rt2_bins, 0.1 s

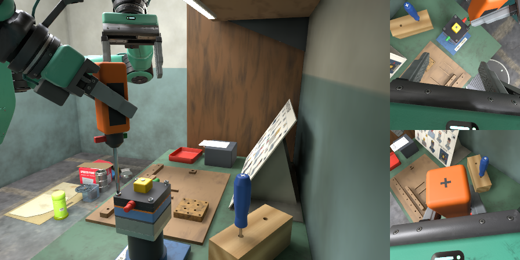R 583 -150 321, 60 53 -60, 67 -74 1, 42. L 568 -25 375, 16 -42 -89, -94 -34 -1, 90. Base. Camera 736 -549 387, -8 97 -24, 100 8 1

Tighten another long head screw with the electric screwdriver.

0 130 129 135 128 128 128 181 128 128 128 128 128 128 47 128 128 128
